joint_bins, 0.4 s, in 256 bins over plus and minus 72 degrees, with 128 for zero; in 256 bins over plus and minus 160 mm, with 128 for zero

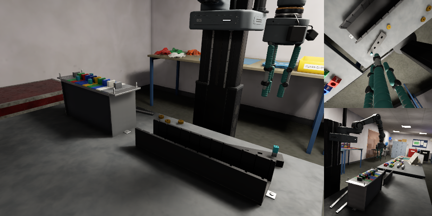R joints -16 -44 53 103 -7 29 49, 399 367 240, -1 -1 -100, 6 -100 1, 35. Torso joints 972. Base. Camera 1069 476 408, -74 -57 -36, -62 79 2

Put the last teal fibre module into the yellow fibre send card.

118 133 153 107 129 124 135 71 128 128 128 128
